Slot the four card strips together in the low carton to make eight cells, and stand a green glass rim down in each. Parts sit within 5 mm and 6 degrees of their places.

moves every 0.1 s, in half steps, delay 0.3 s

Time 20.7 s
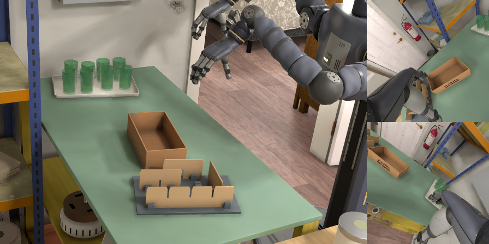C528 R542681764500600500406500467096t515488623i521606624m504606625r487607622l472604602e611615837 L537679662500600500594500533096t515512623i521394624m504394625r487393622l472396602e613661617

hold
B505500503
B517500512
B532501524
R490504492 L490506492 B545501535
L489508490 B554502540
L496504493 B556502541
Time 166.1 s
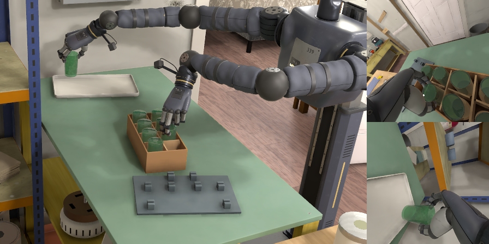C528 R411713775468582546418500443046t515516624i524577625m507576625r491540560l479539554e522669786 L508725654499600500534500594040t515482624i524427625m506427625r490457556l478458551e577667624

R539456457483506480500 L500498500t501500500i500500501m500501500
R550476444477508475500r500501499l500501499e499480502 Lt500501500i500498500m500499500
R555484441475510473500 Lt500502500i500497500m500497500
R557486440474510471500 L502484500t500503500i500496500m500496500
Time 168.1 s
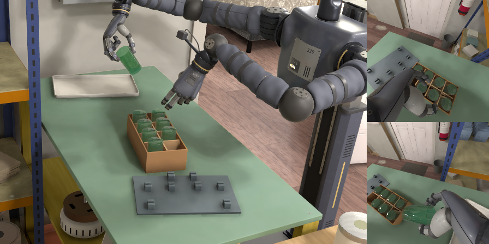C528 R469688715556575464420537453046t515516624i524577625m507576625r490542556l478542551e524666790 L508696662463570561539452579056t515489624i524418626m506418625r490460566l478461560e592671600

R559492440474510471500 L501472512535498518500e527532483
R559494440474510471500 L501472512535498518500
R558494442474508471500 L501472512535498518500
R548496453478506477500 L501474512533498519500
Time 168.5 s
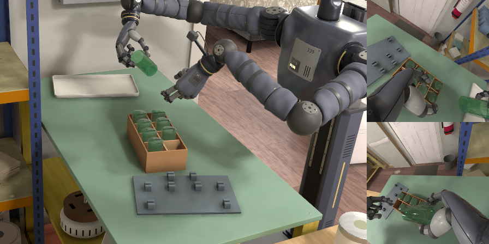C528 R482686701566553447425545451046t515516624i524577625m507576625r490542556l478542551e526669793 L507689665454547576545439565056t515489624i524418626m506418625r490460566l478461560e598678596

R530496470486506485500 L499476511529498516500
R513498486492504494500 L500482508521498511500
R503498497498500499500
L500498502502500501500
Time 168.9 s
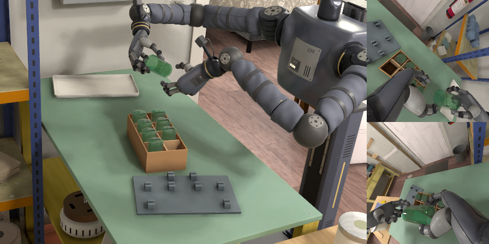C528 R492684692571534438430549448046t515516624i524577625m507576625r490542556l478542551e527672794 L507683668449523583552432552056t515489624i524418626m506418625r490460566l478461560e602684595

L500500500
hold
hold
hold
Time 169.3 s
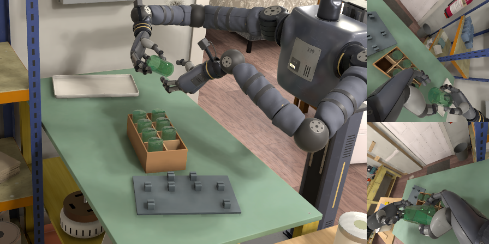C528 R493684691571532437431549447046t515516624i524577625m507576625r490542556l478542551e528673795 L507681669447516584554430547056t515489624i524418626m506418625r490460566l478461560e604688595

L496502509500500502500
L491504521502500501500
L485506532502498501500
L482506535502498501500t500496500i499504500m500504500e479502522
L487506524t500495500i499505500m500505500
R502500500 L494502510t500495500i500505500m500505500
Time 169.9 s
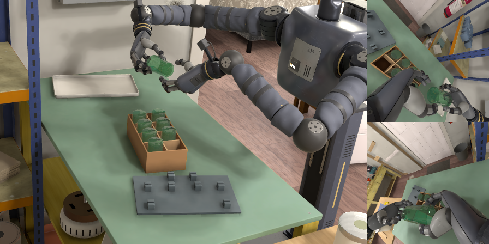C528 R493684691571532437431549447046t515516624i524577625m507576625r490542556l478542551e528673795 L506681671447514584555430546056t515489624i524418626m506418625r490460566l478461560e601689598

Lt500496500i500505500m500505500
Lt500496500i500506500m500505500
Lt499500500i500506500m500505500
Li500501500m500501500
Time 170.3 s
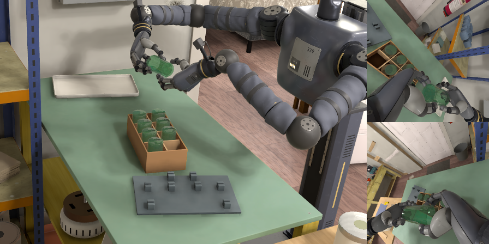C528 R493684691571532437431549447046t515516624i524577625m507576625r490542556l478542551e528673795 L503682676447514583555430546047t515485624i523422626m506423625r490460566l478461560e599689600

Lt500492499i500504499m500503499l500500499
Rt502516498i499492499m499492499r500501500 Lt501482497i499507498m500506498r500500497l501500497
R500500500t501505500i500497500m500497500 Lt502478496i499510498m500509497
R499500502t500499500i500501500m500501500r500499500 L500498500r500500497
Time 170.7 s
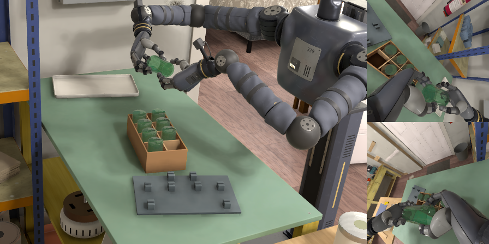C528 R493684691571532437431549447046t515516624i524577625m507576625r490542556l478542551e528673795 L503682676447514583555430546044t515485625i524426626m506426626r490460566l478461560e599689600

Rt500498500i500502500m500502500r500499500 Lt502479496i499512498m499511497r500500497l501500497
R499500504t500497500i500503500m500503500 L501498498
R491502515t500496500i500504500m500504500 L508498490r500500497
R479502532t500494500i500507500m500508500r500500503l500498504 L512498483498500499500m500510497r500499497l500500498
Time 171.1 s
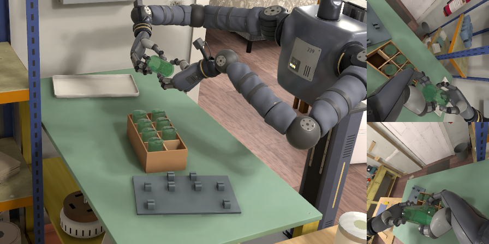C528 R493684691571532437431549447049t515514625i524578626m507577625r490542556l478542551e528673795 L503682676447514583555430546040t515482624i524427626m507427625r490460562l479461557e599689600

R465498558t500496500r500499504l500499503 L512500474488500495500
R453492577r500499507l501498506 L511500468477502489500r500499498l500499498
R449490578l501500503 L509504469469504483500
R459490566r500499504l500500503 L507506469467502481500r499499498
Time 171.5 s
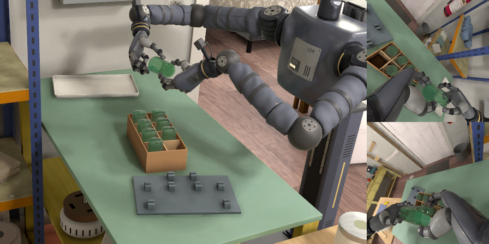C528 R491684694571532437431549447058t515510625i524582626m507582625r490542557l478541552e528673796 L504682674447514583554430547040t515482624i524427626m506427625r490460559l479461554e600689599

R477494539r500500502l500500502 L507508469467502481500l500499499
R493498512r500500502l500499503 L507508469466502480500
Rl500500501 L507508469466502480500e484446502
Rl501500501e498492500 L505506472465504482500r500499499l500499499
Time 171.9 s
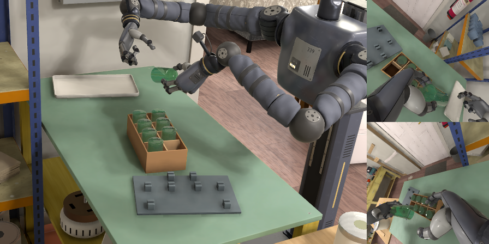C528 R481683710571531436431549447064t515507625i524586626m507586625r490540564l479540557e530672798 L506684667451537579548436560040t515482624i524427626m506427625r490459557l479460552e599680596

R500500500 L505508472465504482500
L505508472466502480500
L505508472466502480500
L505508472465502482500
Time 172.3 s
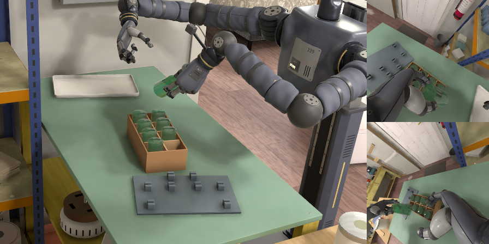C528 R480682711571532437431549447064t515507625i524586626m507586625r490540566l479539559e529670798 L508687659461565565540448576040t515482624i524427626m506427625r490458556l478458551e595667597

L505510472465502482500
L505510472467502481500
L505510472467504481500
L505510472464504480500
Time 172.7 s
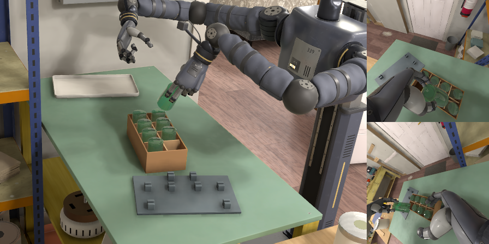C528 R480682711571532437431549447064t515507625i524586626m507586625r490540566l479539559e529670798 L510690652473584546535464586040t515482624i524427626m506427625r490457556l478458551e591660601

L506510474464502480500e484468527
L506512476467502481500e486462526
L504514476469502483500e488464526
L503520479471502484500e488476526
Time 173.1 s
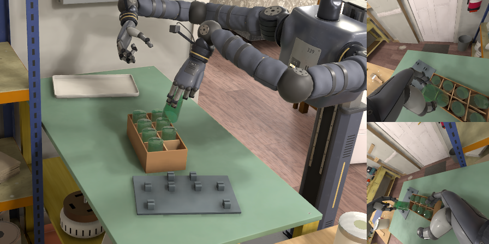C528 R480682711571532437431549447064t515507625i524586626m507586625r490540566l479539559e529671798 L511693645487596523533482593040t515482624i524427626m506427625r490457556l478458551e587654607

L502528485481502490500e490496517
L502534493e493514506
L501524498e496514501
Le498504500
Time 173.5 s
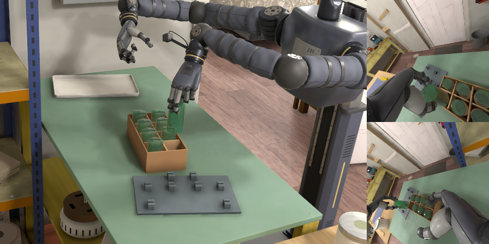C528 R480682711571532437431549447064t515507625i524586626m507586625r490540566l479539559e529670798 L513697640499600502534499594040t515482624i524427626m506427625r490457556l478458551e584649612

hold
L500498502500500500500
hold
hold
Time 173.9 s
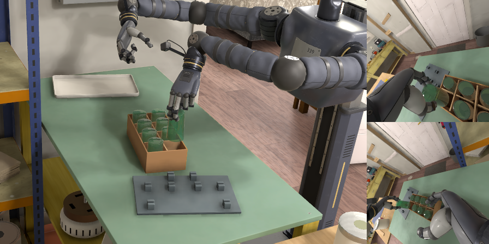C528 R480682711571532437431549447064t515507625i524586626m507586625r490540566l479539559e529670798 L513701639500600500534500594040t515482624i524427626m506427625r490457556l478458551e584650611

L502510500500500502500
L504520499
L503530497499500502500
L501532498
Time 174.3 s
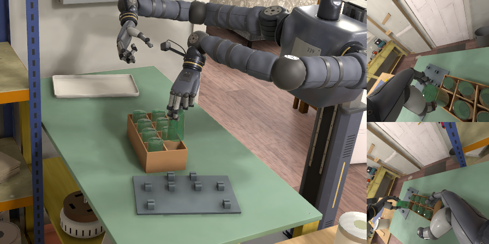C528 R479682711571532437431549447064t515507625i524586626m507586625r490540566l479539559e529670798 L513702639500600500534500594040t515482624i524427626m506427625r490457556l478458551e584651611

L502528500
L500520500
hold
hold
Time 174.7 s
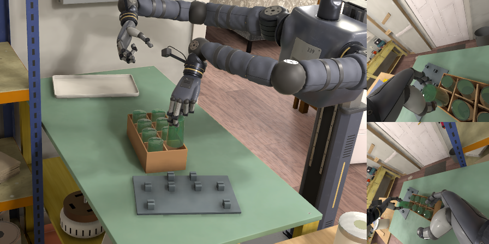C528 R480682711571532437431549447064t515507625i524586626m507586625r490540566l479539559e529670798 L513708639498600500534501594040t515482624i524427626m506427625r490457556l478458551e584655611

hold
L500520500
L500542500
L502562500e498528500
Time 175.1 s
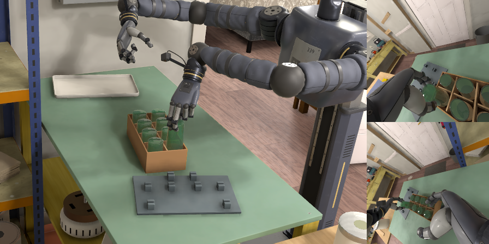C528 R480682711571532437431549447064t515507625i524586626m507586625r490540566l479539559e529670798 L513710639498600500534501594040t515482624i524427626m506427625r490457556l478458551e584655611

L500566500e497530505
L500552500e497526505
L502530500
L502512500
